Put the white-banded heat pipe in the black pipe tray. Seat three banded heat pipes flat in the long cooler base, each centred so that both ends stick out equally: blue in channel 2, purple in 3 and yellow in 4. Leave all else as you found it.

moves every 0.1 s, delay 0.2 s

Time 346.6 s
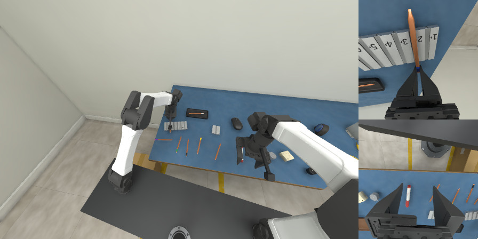C551 R577642298499600501403499526075 L484673389489592539401491494007

L500520496498498499500
L504509499500498496500
L509498502502498492500
L511496503503498491500
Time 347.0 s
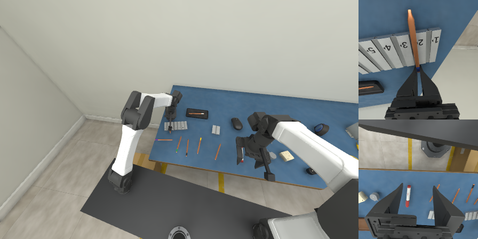C551 R577642298499600501403499526075 L484675389490591540401492494007

L512495502503498490500
hold
hold
L509495501
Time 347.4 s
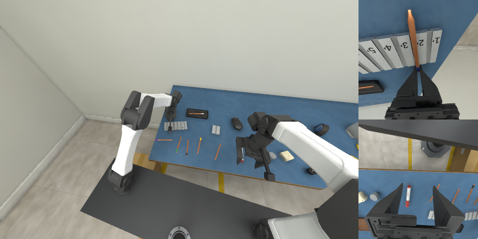C551 R577642298499600501403499526075 L484674389492591540400494493007

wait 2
L507491504503499495500
L505488506504499495500
L506487506506499494500
L507486506507499493500
L508487504508499492500
L508488502508499492500
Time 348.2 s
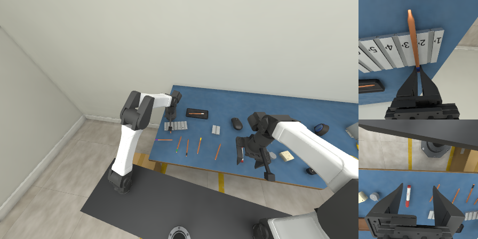C551 R577642298499600501403499526075 L485674389493591541400495493007

L507490500507499492500
L506492498
L506492499
L505492499
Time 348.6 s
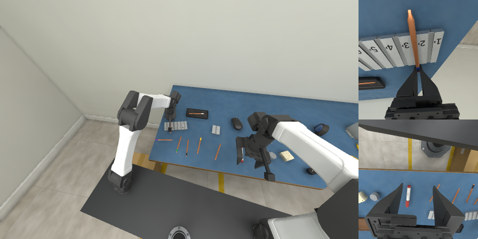C551 R577642298499600501403499526075 L485674389495590544400497493007

L505493499502499495500
hold
hold
L505491500502499496500
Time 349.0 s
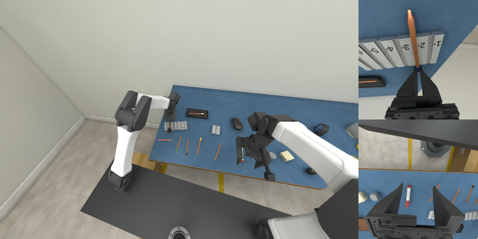C551 R577642297499600501403499526075 L485673388496588547400500493007

L505488502503499496500
L506489501503499495500
L506489500
L506490498502499494500
L506491497
L506492496501500494500
L506492496
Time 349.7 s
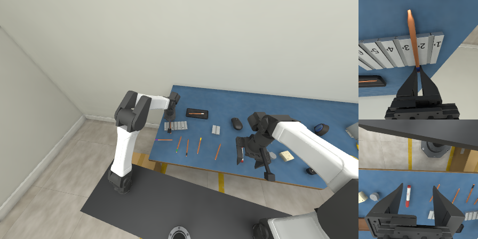C551 R577642297499600501403499526075 L485673388497588547400500493007

L505492497
L505492497
L505493497
hold
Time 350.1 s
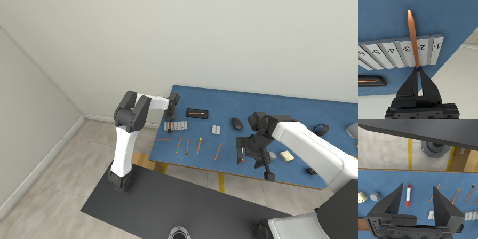C551 R577642297499600501403499526075 L485673387498588547400501493007

hold
L503495496500500497500
L501497495499500499500
L500503492497500499500
L499509489495501500500
L498514487494501500500
L497517485492501501500
L497519484
L497519483
hold
L497519484
hold
hold
hold
L497518486
L497517487493501501500
hold
L498517486
L499518484492501500500
L499519483
L498520483
L498520482491501500500
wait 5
L498518484492501501500
L498517486493501501500
hold
L498518485
L498518484492501500500
L498519483
L497520482491501500500
hold
L498521482
hold
hold
hold
hold
L497519484492501500500
L497519486493501501500
hold
L497520485
L497520484492501500500
L498520483
L498520482491501500500
hold
L498521481
hold
hold
hold
hold
L495515489494501502500
L493510495496501504500
L492510497495502506500
L492511498494502507500
L493511501493502508500
L494511503
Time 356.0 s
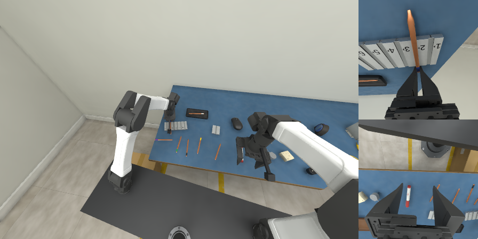C551 R577642297499600501403499526075 L484674387498588547400501493007

L496509504
L497508505
hold
hold
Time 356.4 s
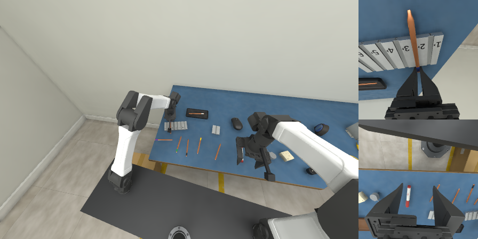C551 R577642297499600501403499526075 L484675388496590543400498494007

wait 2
L496507500499500503500
L496507500499499503500
L496507500499498502500
L496507501499497502500
L496507502
L497506503500497502500
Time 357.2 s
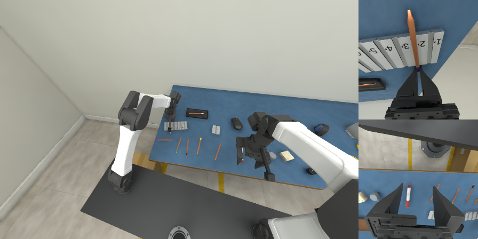C551 R577642297499600501403499526075 L485675389494590543400496495007

hold
hold
hold
L497506503500497502513
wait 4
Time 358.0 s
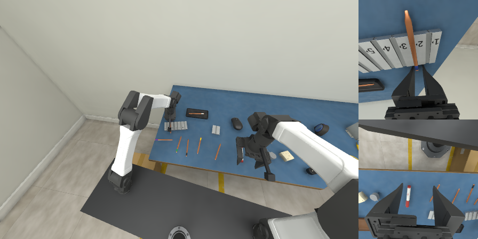C551 R577642297499600501403499526075 L484674389493590543400495493020

hold
L501494505502498500500
L501482505503499499500
L503477504503501498500
L505472500502505498500
L506464494502511499500
L508456488502518498500
L509453485504525498500
L510458481506529497500
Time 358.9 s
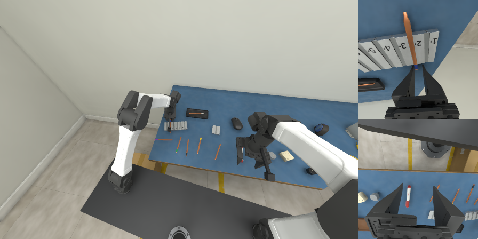C551 R577642297499600501403499526075 L484673388493590543400495495020

L511470478506533498500
L513481479506534498500
L513489481506535497500
L513492481506535497500
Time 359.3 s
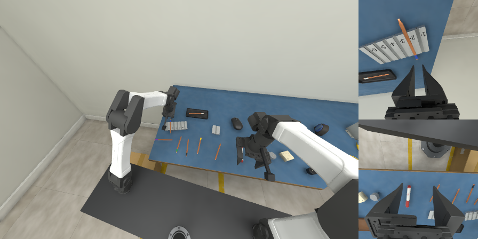C551 R577642297499600501403499526075 L485661384504588547401496517020

L512492481507535497500
L512491481507535496503
L511489482507535496500
L509489483507534496500
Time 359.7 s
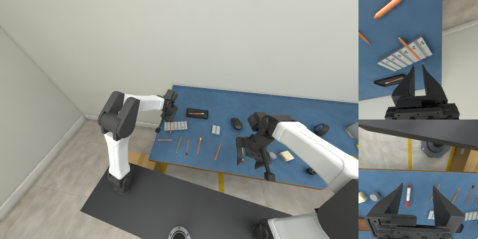C551 R577642297499600501403499526075 L485662377517588544409496542021

L508490482507534496500
L506491480506534496500
L505492477505534496500
L505493475504534496500
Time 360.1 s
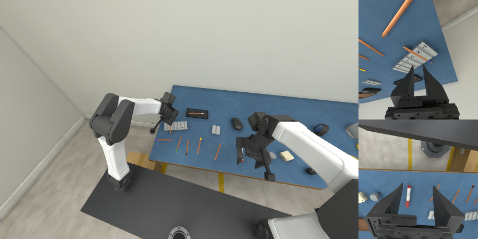C551 R577642297499600501403499526075 L486662371530586540424496565023

L505494473503534496500
L505495472502534496500
L503496472502534496500
L501496471501534496500
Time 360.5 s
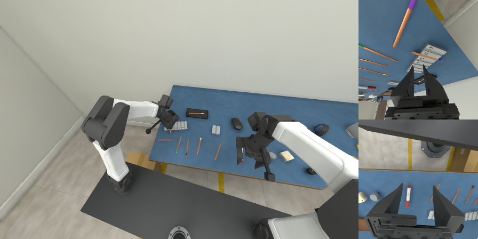C551 R577642297499600501403499526075 L487661365541585533442497581023

L500496471501534496500
L500498471501533496500
L499508470499532497500
L497519469497530498500
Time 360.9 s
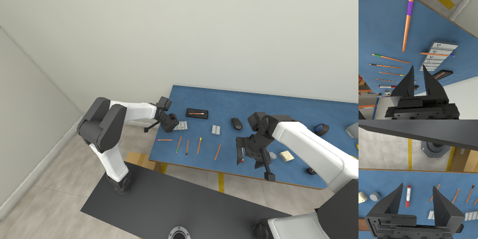C551 R577642297499600501403499526075 L488661359551584520469497595023

L497526473497526498500
L497529478498522498500
L497528483497515499500
L496524486
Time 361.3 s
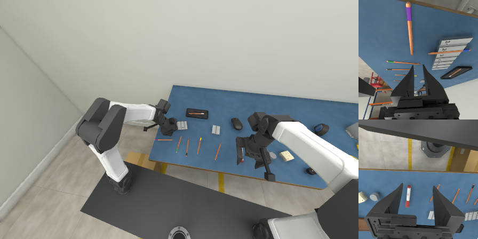C551 R577642297499600501403499526075 L488664353556583507493496600023

L498515492498505499500
hold
hold
L500508498
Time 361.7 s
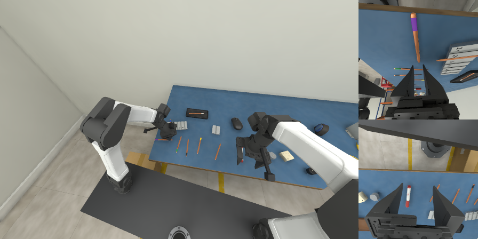C551 R577642297499600501403499526075 L487669349555583500502499600023

L501510498
L502514499499502498500
L503518499500502498497
L503520499
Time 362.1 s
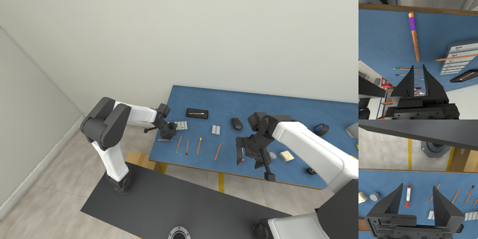C551 R577642297499600501403499526075 L488669349556583500503498600023

L502520499
L501518498
L501514498
L502505499502501497500
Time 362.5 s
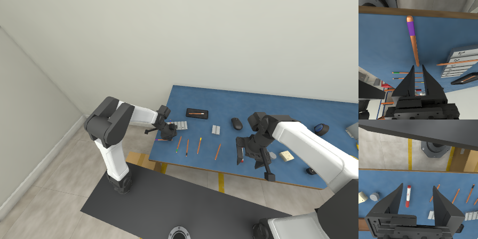C551 R577642297499600501403499526075 L488673350556583500503498600020

L503497500504501496500
L502497499
hold
L502498498
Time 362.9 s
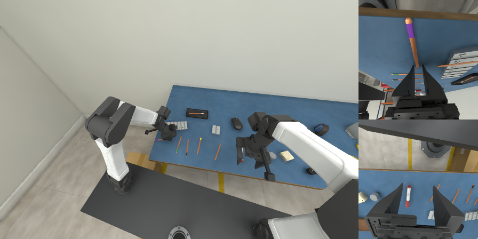C551 R577642297499600501403499526075 L488674350557582501503497600020

hold
hold
L502498498501501498487
hold
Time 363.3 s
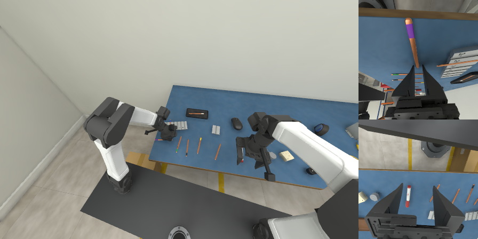C551 R577642297499600501403499526075 L488674350557582502503495600020

hold
L501498501502501498497
hold
hold
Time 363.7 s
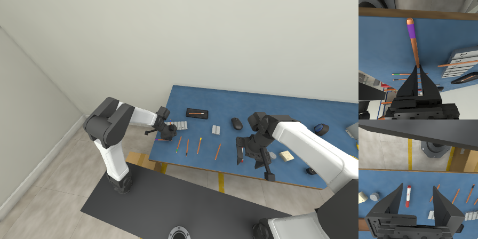C551 R577642297499600501403499526075 L488674349557582502503496600007

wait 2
L502492501502501498500
L503486503503501498500
L501481504502498499500
L499475505501495500500
L497467510500488501500
L497461517501481501500
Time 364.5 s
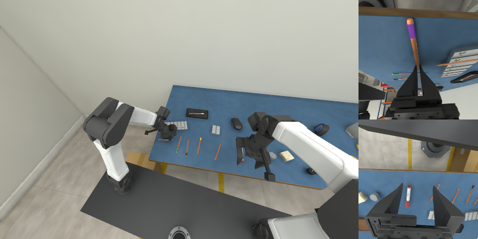C551 R577642297499600501403499526075 L488673350558582503503495600007

L500458527503474500500
L503461533505470499500
L504475534504467499500
L505489534503466500500
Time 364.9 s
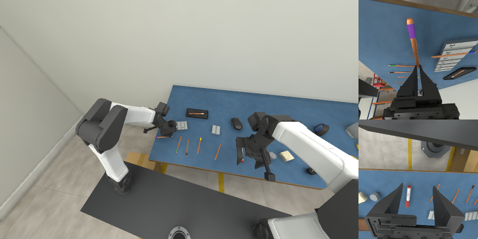C551 R577642297499600501403499526075 L488665353557582510491494599007

L505499532502466501500
L505503530501466501500
L506505529501466501500
L505505528501466501500
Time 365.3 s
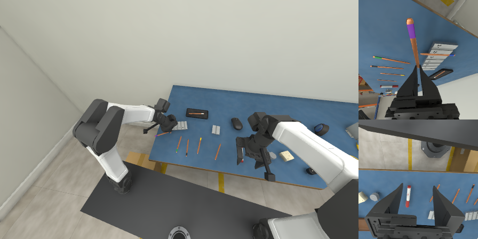C551 R577642297499600501403499526075 L488662358552582523468494594007

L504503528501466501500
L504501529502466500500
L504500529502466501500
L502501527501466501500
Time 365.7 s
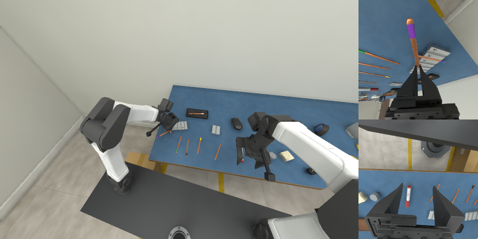C551 R577642297499600501403499526075 L488664364541584536441494581007

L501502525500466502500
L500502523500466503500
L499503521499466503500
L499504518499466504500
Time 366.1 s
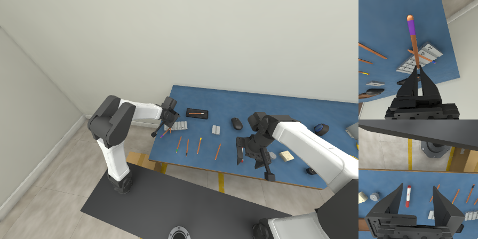C551 R577642297499600501403499526075 L489664371529584547421493561007

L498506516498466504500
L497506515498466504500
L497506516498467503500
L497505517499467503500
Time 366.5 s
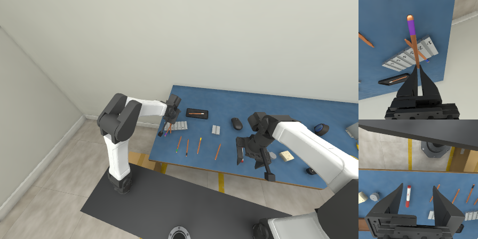C551 R577642297499600501403499526075 L490664377514584553408491538007

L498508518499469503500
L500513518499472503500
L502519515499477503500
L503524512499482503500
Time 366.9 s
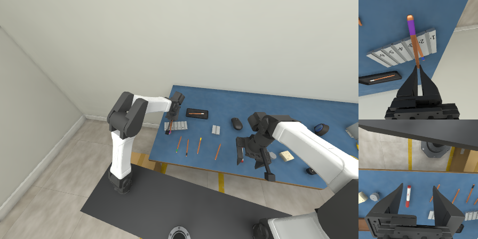C551 R577642297499600501403499526075 L490664383499584554401491512007

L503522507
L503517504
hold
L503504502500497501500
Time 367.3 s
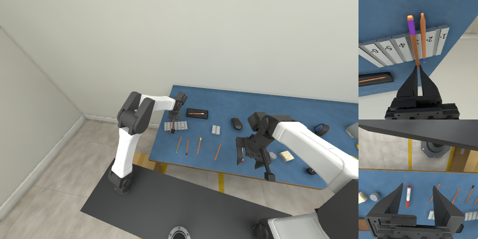C551 R577642297499600501403499526075 L490669387490584553401490497007

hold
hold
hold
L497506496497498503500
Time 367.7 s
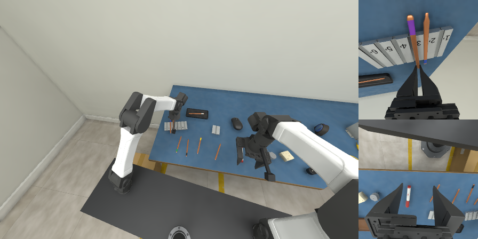C551 R577642297499600501403499526075 L491670387489584553401490495007

L493508493494498505500
L493508494492497507500
L494509496490497508500
L497512501
L499515503
L498519501496498504500
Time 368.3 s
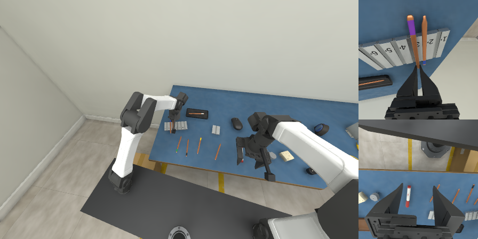C551 R577642297499600501403499526075 L490670387487586550401488495007

L497522498497498502500
L498521496497498501500
L501519495497499499500
L506509497499499496500
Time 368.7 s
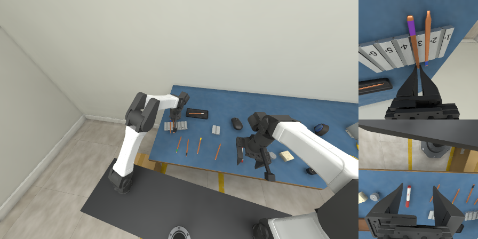C551 R577642297499600501403499526075 L491672388484587546401485495007

L511498499501499492500
L513496500502499491500
L514496500502499490500
hold
L512496501501499492500
hold
L510495501
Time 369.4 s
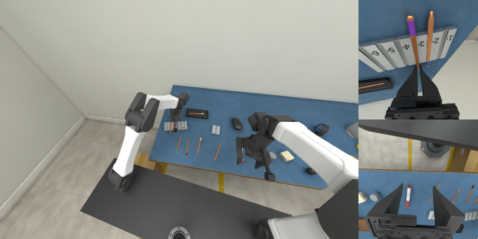C551 R577642297499600501403499526075 L492673388487588547401488495007

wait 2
L505500501500499497500
L501505501500500500500
L497506502499500502500
L495506502499501504500
L495506502
L496507503499502505500
hold
L497506503499501504500
hold
L496506502
hold
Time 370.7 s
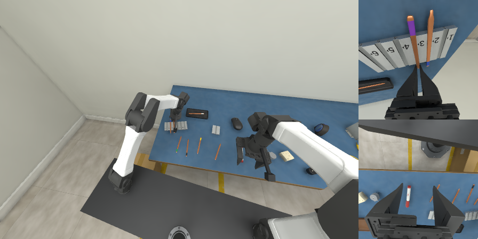C551 R577642297499600501403499526075 L491673389486587546401487495007

hold
L498501502500500501500
L500497502501500500513
L501496501501500499500
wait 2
L501495502
